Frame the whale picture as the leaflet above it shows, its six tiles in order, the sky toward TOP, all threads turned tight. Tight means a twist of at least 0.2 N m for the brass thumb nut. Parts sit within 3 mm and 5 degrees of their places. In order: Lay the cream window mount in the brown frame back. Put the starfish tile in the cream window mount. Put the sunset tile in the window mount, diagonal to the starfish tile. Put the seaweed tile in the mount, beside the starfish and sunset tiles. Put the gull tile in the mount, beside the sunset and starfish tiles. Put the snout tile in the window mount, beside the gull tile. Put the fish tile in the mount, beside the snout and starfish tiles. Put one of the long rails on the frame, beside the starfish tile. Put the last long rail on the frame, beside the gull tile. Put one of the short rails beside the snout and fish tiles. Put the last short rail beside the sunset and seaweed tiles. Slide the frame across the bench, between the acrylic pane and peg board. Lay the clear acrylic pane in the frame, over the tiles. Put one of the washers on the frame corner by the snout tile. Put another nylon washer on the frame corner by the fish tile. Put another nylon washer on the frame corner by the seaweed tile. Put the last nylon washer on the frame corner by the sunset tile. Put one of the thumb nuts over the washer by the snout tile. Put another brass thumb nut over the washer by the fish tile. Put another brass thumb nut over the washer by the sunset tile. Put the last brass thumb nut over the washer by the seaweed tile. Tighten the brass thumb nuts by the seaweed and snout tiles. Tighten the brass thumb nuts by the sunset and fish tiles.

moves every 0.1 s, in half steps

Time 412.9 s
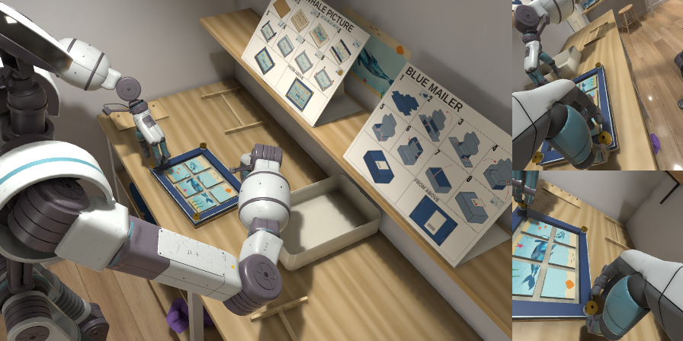C543 R511817568500600500481500598037t521530653i533586655m509587655e512762429 L426818597500600500423500563036t521470653i533413654m509414654e311707616

R498532502498438500500t500502500i500499500m500498499 L500534498500480502500m500500501
R503530505500422500500t500499500m500499500 L498534498500474502500t501491498i500503500m500504499
R502522502500418502500t500502500i500498500m500498500 L500522502500472500500t500498500i500501500m500502500
R502508502500440502500t500505500i500495500m500495500 L500510502500480498500t500496501i500504501m500505500
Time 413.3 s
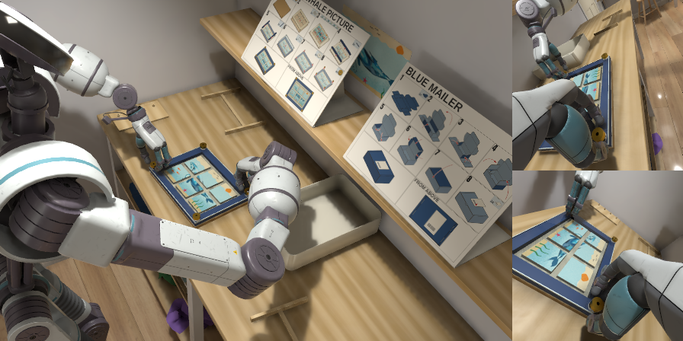C543 R511823568501600500435501576035t521530653i533585655m509585655e513758440 L426824597499600500413499549029t522465652i533415654m509417654e311708616

R498502502500472502500t500509500i500491500m500491500 Lt500496501i500506501m500506501
Rt500510500i500495500m500495500 Lt500497500i500509500m500505500
Rt500503500i500495500m500495500 Lt500495500i500506500m500506500
Rt500499500i500499500m500499500 Lt500498500m500501500
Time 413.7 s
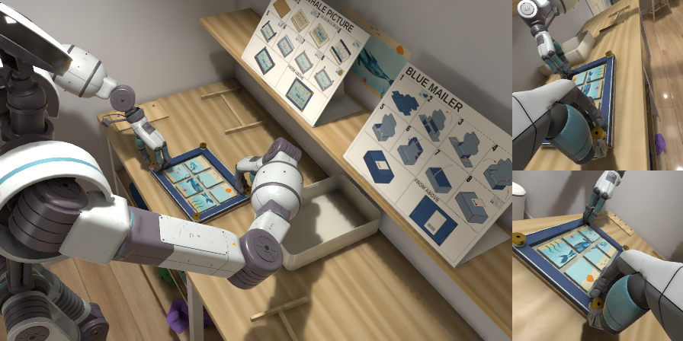C543 R510823568500600500426500568019t521538653i533578655m509578655e512757444 L426824596499600500411500546020t522463653i533422655m509422655e311708616

Rt501511496i499492497m500493497 Lt501489497i499505498m500505498
Rt503524492i498487496m499488495 Lt502477492i499511496m499510495
Rt504531488i498484494m499485493 Lt503470488i498515494m499514493
R500500498500518500500 L500500500500518500500t503470488m499514493
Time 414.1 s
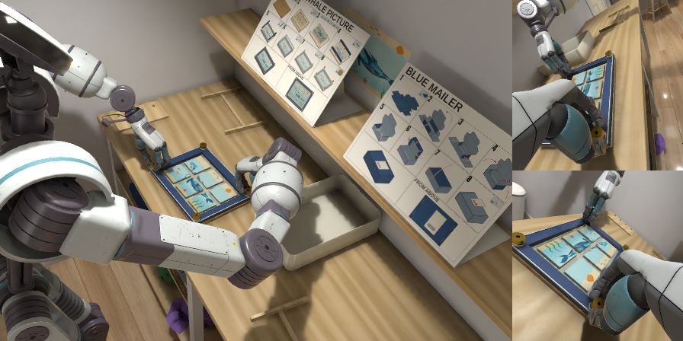C543 R510824568500600500427500568014t522541652i534575654m508575654e512757444 L426825596499600500411500546015t522459653i534423654m509424654e311708616

R500500500500540498500t503529489i498485495m499486494 L500500500500542500500t503470488i497516494m499515493
R500500500500554498500e496522451 L502498498500558500500m499514494
R500500498500560500500 L502498498500566500500e537538508
R500500498500568500500t502526490i497487495m500487494 L502498498500574502500
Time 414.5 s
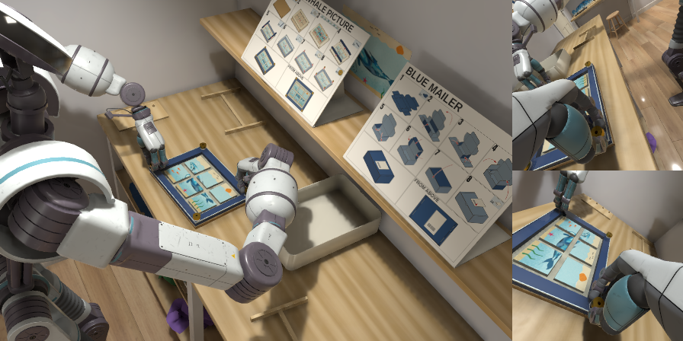C543 R510824568500600499455501589012t523542652i535574654m507575654e512761435 L426825596500600500434500576013t524458652i534424654m508426653e315714617

R498500500502574498500t501524491i497488496m501488495 L504498501500582502500t500472489m500512495
R498500500502578498500t501521492i497489496m501489495 L502498500500584502500t500473490i498515495
R498500500502578498500t500520493i497490497m500490496 L502498500502586502500t499474490
R498500500500582498500t500518494i498491497m500491496 L502498498502588502500t499475490i498514495m500511495e576546509
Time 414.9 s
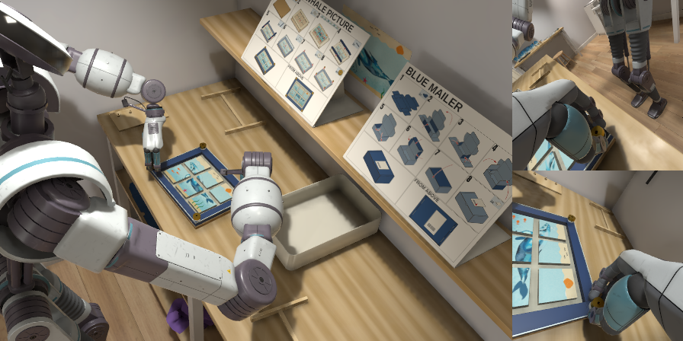C543 R510824568500600499509501600013t522541652i534574654m509575654e508767428 L426825596500600500489500599012t524458652i534424654m508426653e327725618

R498500500500588498500t500518494 L502500498502596502500t499477491i497513496
R498502500500594498500t500517495 L502498500502604502500t499478492i497512496m500510496
R498500500498598498500i498491497 L502498500502606502500
R500500500498600498500 L502500500502606502500t498479492i498512496m500509496e575524503
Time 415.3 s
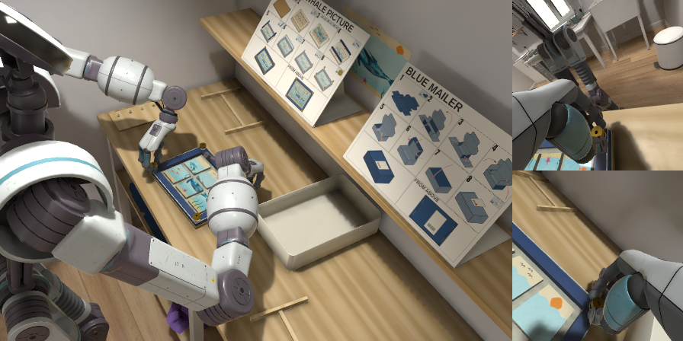C543 R510823568499600500569501572014t522541652i534574654m509575654e494781433 L427825596500600499558500581013t523458652i534424654m508425654e343733619

R500502502498600498500 L500498500502606502500t498480493i498511496
R500500500497598495500 L500498500504608503500
R500500500496598497500t500517494i498492497m499492497e430518601 L500498500504606501500
R498500500496584497500 L500498500502590500500i498510497
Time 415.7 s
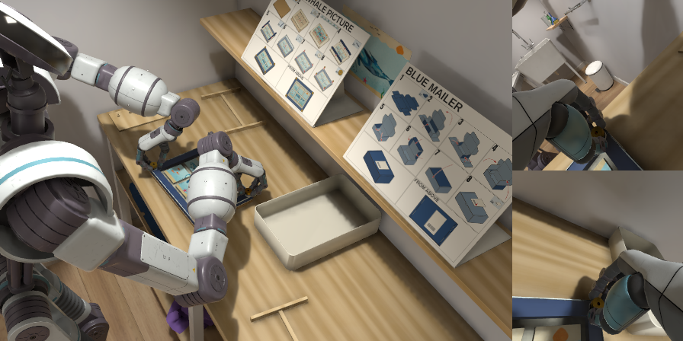C543 R510823569499600501600501508014t522540653i534574654m509575654e479788451 L427825596500600499599500516013t522459652i534425654m508425654e354736620

R498500500496546497500i498493497 L498498500502550502500t499478492
R498500500496514497500t500518494i498492497m500492497
Rt501520493i498491497m500490496 L500498498502500500500
Rt501522493i498490497
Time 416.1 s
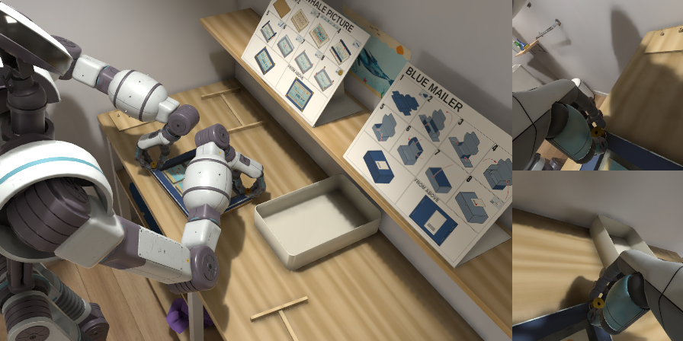C543 R510823569500600500599500487014t522541652i534574654m508575654e474789457 L427825596499600500600501494013t522458652i534425654m508425654e355736620

Rt500513496i499494498m500494497 L498498500t500487496i499506498m500506498
Rt500502500i500499500m500499500 Lt500498500i500501500m500501500
Rt500499500i500501500m500501500 Lt500501500i500499500m500499500
hold
Rt500500499i499501500m500501500 Lt500500499i500499500m500499500
Rt500500499i500501500m500501500 Lt500500499i500499500m500499500
Rt500496500i500504500m500505500 Lt500503500i500496500m500496500
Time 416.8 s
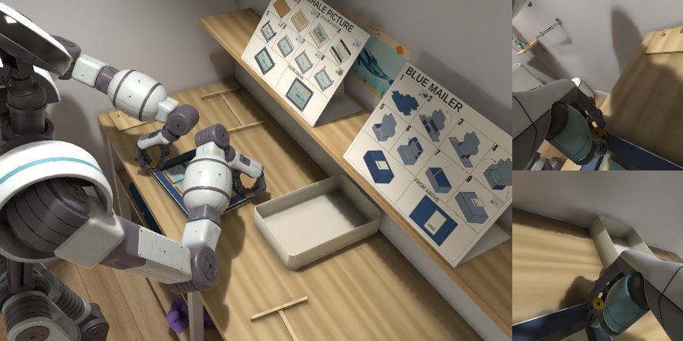C543 R510823569500600500599500488018t522538652i534576654m508577654e474788457 L427824596499600500600501494018t522462653i534423654m508423654e355736620

Rt500493501i500508500m500508500 Lt500506500i499492500m500492500
Ri499509500 Lt500507500m501493500
Rt500497500i499505500m500503500 Lt500504500i500497500m501496500
hold
